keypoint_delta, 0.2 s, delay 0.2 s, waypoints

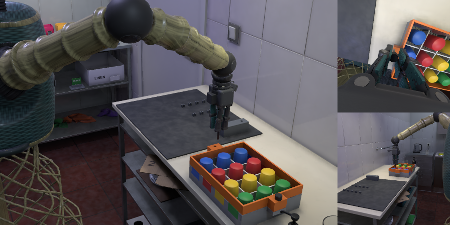R 188 674 1297, 1 100 1, 46 0 -89, 17. Base. Camera 841, 0 44 90, 100 -1 0

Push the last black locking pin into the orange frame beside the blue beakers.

R491510479506500487490500517 B500500500
